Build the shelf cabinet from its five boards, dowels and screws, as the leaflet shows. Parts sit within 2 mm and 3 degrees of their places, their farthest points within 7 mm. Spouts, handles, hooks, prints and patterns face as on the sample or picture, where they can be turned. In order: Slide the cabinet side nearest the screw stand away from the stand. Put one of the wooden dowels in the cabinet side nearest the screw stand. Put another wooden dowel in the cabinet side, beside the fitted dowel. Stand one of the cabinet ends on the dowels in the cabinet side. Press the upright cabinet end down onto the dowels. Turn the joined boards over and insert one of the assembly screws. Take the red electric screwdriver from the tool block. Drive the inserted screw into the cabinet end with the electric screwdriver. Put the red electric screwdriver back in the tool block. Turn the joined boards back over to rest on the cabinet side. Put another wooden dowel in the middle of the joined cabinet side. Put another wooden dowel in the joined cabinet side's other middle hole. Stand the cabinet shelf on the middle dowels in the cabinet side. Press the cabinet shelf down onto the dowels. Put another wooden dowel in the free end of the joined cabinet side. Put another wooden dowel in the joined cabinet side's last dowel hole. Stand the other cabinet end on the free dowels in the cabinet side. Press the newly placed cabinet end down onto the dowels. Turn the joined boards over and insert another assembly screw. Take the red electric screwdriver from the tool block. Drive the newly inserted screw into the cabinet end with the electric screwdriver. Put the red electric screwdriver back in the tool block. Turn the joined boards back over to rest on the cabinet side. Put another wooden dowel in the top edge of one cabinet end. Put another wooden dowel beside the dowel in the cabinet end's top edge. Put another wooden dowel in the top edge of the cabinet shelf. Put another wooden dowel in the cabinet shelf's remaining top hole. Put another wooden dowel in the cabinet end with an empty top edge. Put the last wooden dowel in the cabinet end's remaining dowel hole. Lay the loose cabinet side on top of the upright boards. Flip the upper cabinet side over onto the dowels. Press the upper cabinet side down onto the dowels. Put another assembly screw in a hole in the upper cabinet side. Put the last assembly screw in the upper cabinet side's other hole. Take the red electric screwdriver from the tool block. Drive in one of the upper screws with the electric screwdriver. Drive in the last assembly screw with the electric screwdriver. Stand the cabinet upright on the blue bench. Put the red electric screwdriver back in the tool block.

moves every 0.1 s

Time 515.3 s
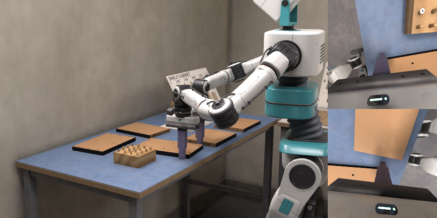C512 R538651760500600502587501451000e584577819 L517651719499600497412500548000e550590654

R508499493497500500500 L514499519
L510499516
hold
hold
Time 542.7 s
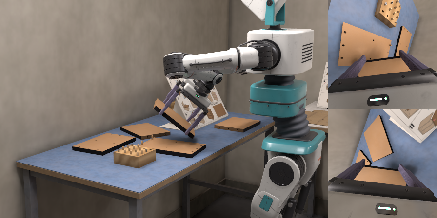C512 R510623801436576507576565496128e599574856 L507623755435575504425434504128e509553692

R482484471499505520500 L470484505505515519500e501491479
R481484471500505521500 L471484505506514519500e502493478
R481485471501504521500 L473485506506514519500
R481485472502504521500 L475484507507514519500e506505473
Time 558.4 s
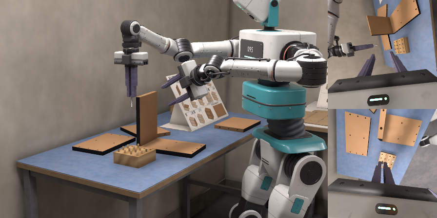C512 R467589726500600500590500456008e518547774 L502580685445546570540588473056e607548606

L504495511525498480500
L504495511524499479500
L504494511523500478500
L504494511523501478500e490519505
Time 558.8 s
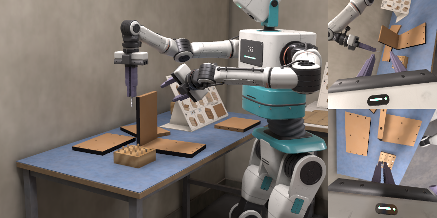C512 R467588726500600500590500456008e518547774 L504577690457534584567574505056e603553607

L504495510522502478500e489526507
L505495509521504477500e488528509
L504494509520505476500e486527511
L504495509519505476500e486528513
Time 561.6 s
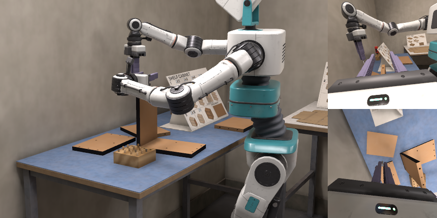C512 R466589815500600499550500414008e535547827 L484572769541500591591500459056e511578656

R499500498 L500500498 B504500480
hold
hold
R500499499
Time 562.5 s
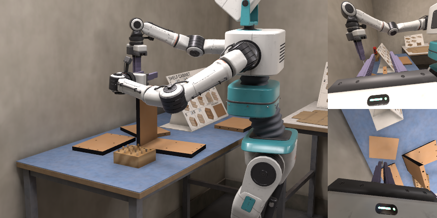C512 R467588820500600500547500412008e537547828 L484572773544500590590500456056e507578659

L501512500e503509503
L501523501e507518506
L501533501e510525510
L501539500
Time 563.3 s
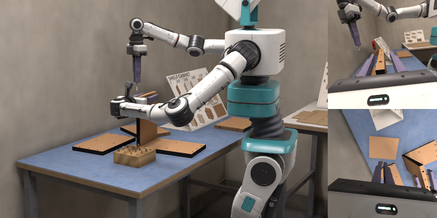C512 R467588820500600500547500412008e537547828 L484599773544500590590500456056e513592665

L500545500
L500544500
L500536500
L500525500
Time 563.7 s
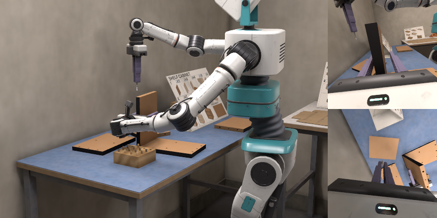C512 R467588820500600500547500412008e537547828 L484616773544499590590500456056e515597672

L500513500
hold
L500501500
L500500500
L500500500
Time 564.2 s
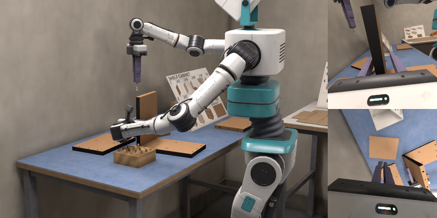C512 R467588820500600500547500412008e537547828 L484621773544500590590500456056e515598674

L499503501
L499506501
L499506501
L500506501500500500460
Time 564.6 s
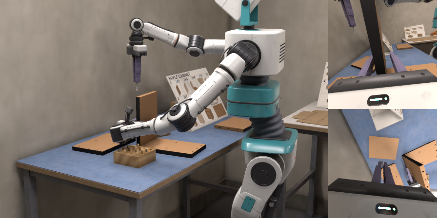C512 R467588820500600500547500412008e537547828 L484623773544500590590500456056e515598675

L500504501500501500460
L500501500500500500460
L500500500500500500460
L500500499500500500472
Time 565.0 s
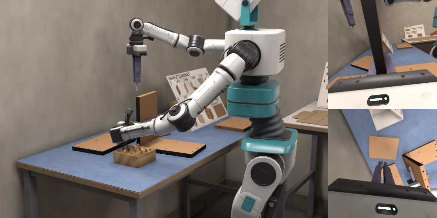C512 R467588820500600500547500412008e537547828 L484624773544500590590500456018e515599676

L500500500
hold
hold
L500498500
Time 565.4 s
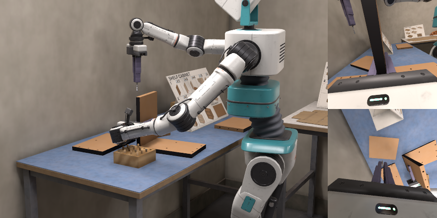C512 R467588820500600500547500412008e537547828 L484624773545500590590500455018e515599676

L501489500501500502500
L502476500502500504500e499494484
L504458499505500510500e499490476
L508444498508500515500e502489473
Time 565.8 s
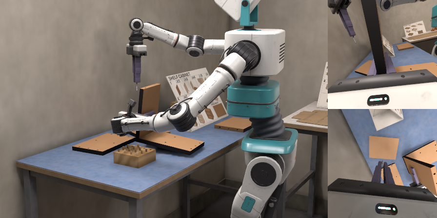C512 R467588820500600500547500412008e537547828 L485612773544501590589515457018e515597670

L512437497511500521500e503489474
L515437497514500527500e503490477
L517441497517500533500e504493481
L519447497518500536500e505496485
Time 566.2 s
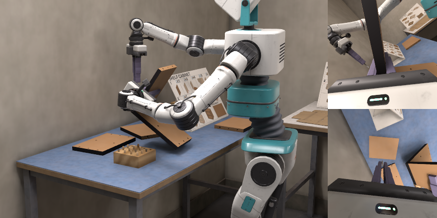C512 R467589820500600500547500412008e537547828 L491589772543500591575556465018e517593659

L521461496518500538500e508501489
L521475496519500539500e511506493
L520494496519500539500e516512495
L520508497518500540500
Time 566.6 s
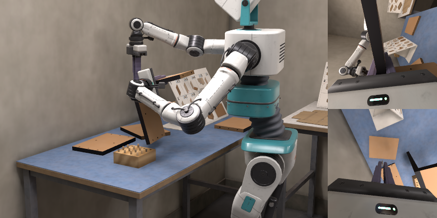C512 R467588820500600500547500412008e537547828 L500578770541500591526596488018e522595655

L520517497518499541500
L520520496518499542500
L520523496518499542500
L520523497518500542500
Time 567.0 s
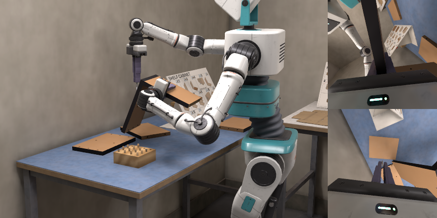C512 R467588820500600500547500412008e537547828 L508588769539500592464592515018e534604655

L521525497517500543500e528516501
L521528497517499544500e530514501
L520533496517499544500e533515504
L519538496516499542500e533514507
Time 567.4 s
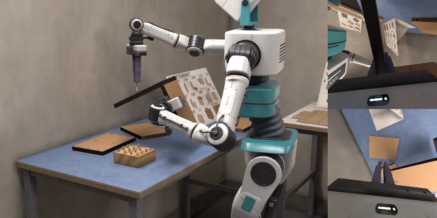C512 R467588820500600500547500412008e537547828 L518603767537500593414537534018e548612656

L517540497513500535500e529511507
L513536498510500527500e521508507
L507526500506500517500
L503516500502500509500
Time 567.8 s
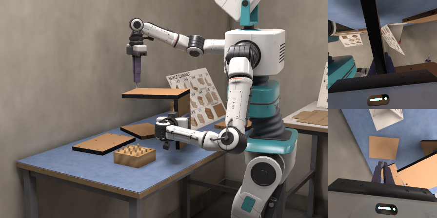C512 R467589820500600500547500412008e537547828 L522617766536500593407504536018e559616659

L502511500501500504500
L501508500501500503500
L501504500
hold
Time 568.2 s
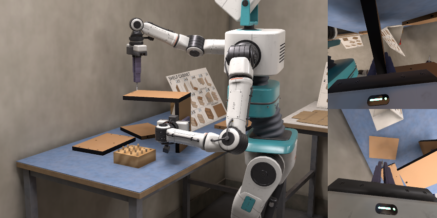C512 R467588820500600500547500412008e537547828 L523621766536500593407501536018e559616660

hold
hold
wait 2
R506496493500497500500
R514491484500494500500e504503512
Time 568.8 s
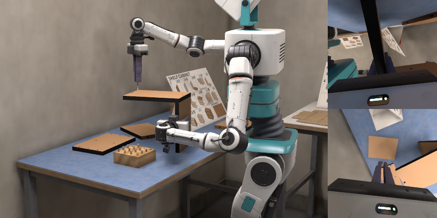C512 R468588818500600500549500413008e537548829 L523621766536500593407501536018e559616660

R523485473500491500500e508495521
R531481464499488500500e508488521 Le500500500
R538481459499486499500e507486516 Le500499500
R540483456499485498500e506484511
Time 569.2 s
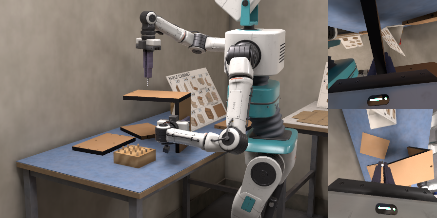C512 R483580801499600501566501425008e541544838 L523621766536500593407501536018e559616660

R540486455500485499500e505479507
R540490454500484499500e505473504
R541494453499484499500e504468499
R541497453499485499500e505464495
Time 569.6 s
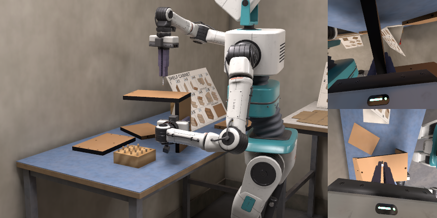C512 R501576781499600501582502442008e543533839 L523621766536500593407501536018e559616660

R541499453499485499500e504466490
R540499455499486498500e499478484
R534500461499488499500e495491482
R526502469499490499500e495497485
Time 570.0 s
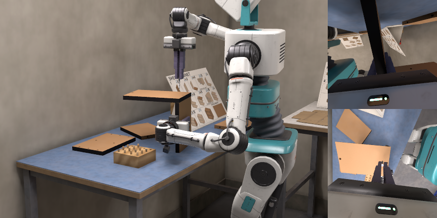C512 R517576763499600501591501460008e543523833 L523621766536500593407501536018e559616660

R515508481499494499500e496502491
R507512491499497500500e497506497
R502509497
hold
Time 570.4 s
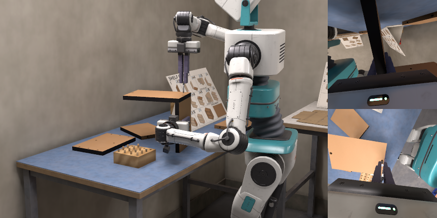C512 R520580759500600500593500464008e541524830 L523621766536500593407501536018e559616660

hold
hold
hold
hold
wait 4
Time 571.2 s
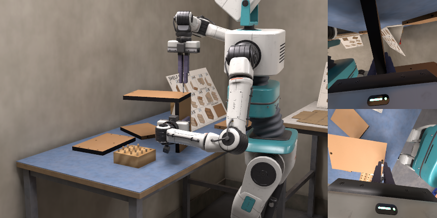C512 R520580759500600500593500464008e541524831 L523621766536500593407501536018e560616660

hold
hold
hold
hold
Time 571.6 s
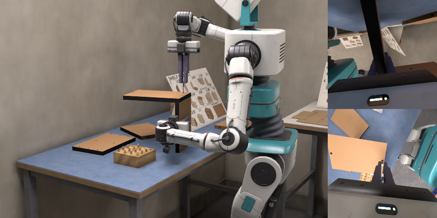C512 R520580759500600500593500464008e541524831 L523621766536500593407501536018e560616660

hold
hold
hold
hold
hold
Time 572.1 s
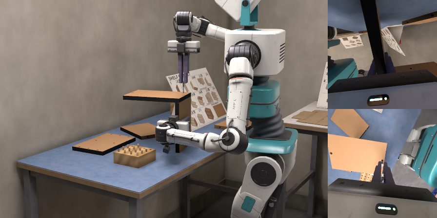C512 R520580759500600500593500464008e541524831 L523620766536499593407501536018e560616660

hold
R500505499
R500509499
R500511499
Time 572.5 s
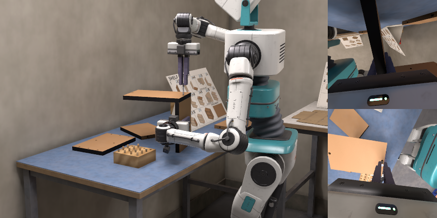C512 R520583759500600500593500464008e541525830 L523620766536499593407501536018e560616660

R501512500
R500512500
R500510500
R500506500
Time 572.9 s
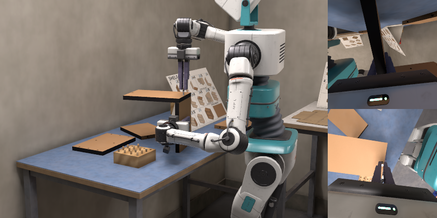C512 R520587759500600500593500464008e540528831 L523620766536499593407501536018e560616660

hold
hold
hold
hold
hold
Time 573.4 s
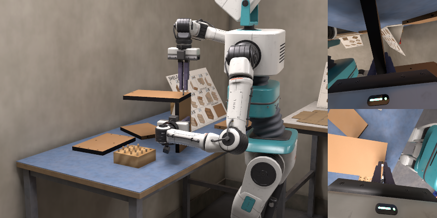C512 R520587759500600500593500464008e540528831 L523620766536499593407501536018e560616660

hold
hold
hold
hold
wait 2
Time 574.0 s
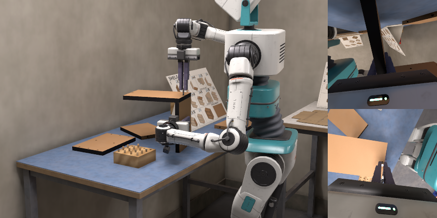C512 R520587759500600500593500464008e540528831 L523620766536499593407501536018e560616660

hold
hold
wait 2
R500500500500500500516
hold
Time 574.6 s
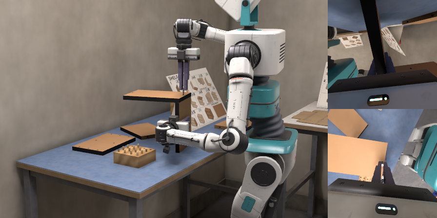C512 R520587759500600500593500464008e540528831 L523620766536499593407501536018e560616660

hold
hold
hold
hold
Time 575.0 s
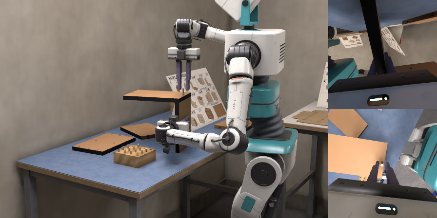C512 R520587759500600500593500464024e540528831 L523620766536499593407501536018e560616660

R500499500
R500490500
R500482501500501500540
R500483508501505500540
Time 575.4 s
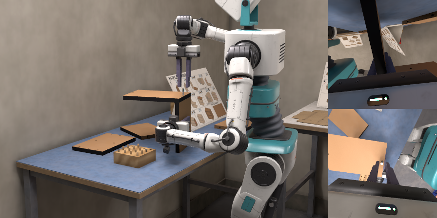C512 R520584759500600500593500463024e541526831 L523620766536499593407501536018e560616660

R499488518502510499540
R499493531503517499540
R499497542504523499500 L499501500
R500498549504527499500e518493530
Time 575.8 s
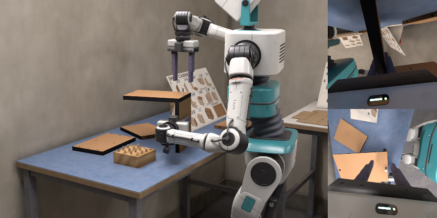C512 R520580772501600504581501441066e545524839 L523620766536499593407501536018e560616660

R500498552505529499500e522490531
R500497553506530500500e526483528
R500497553506530500500e526486526
R499497553505529500500e524493524
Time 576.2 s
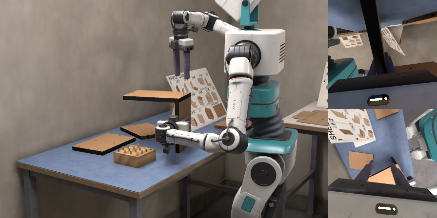C512 R520579795505599510547507412066e556519852 L523620766536499593407501536018e560616660

R499497553506529500500
R500497553507529501500e524492518
R500497553507529502500e526488516
R499497553507529503500e523492514
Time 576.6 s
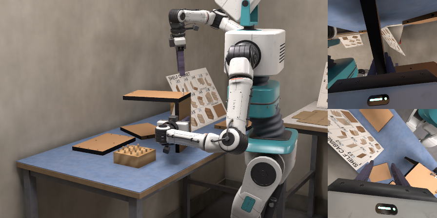C512 R520577819509598516503515401066e567516861 L523620766536499593407501536018e560616660

R499497553508529503500
R499497553508529503500e519495510
R500497553508529503500e518491507
R500496553508529504500e515495506
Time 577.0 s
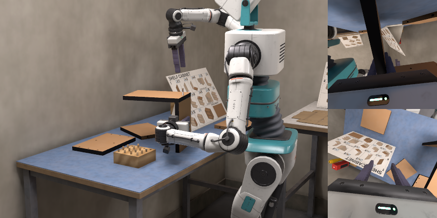C512 R520576843513597522459525412066e576513866 L523620766536499593407501536018e560616660

R499497553508528505500e512500506
R499497553509528505500e509502506
R499497553510528505500e506503505
R500500552510528506500e505503504
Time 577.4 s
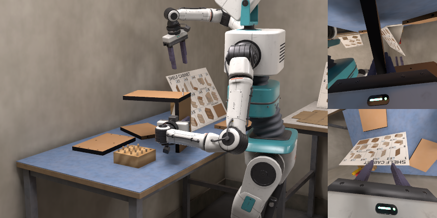C512 R520575864517595526428530438066e580514868 L523620766536499593407501536018e560616660

R500503551510528506500e503503503
R499505551510527507500e500505503
R499510550510527507500e497507502
R499515550510527508500e497511503
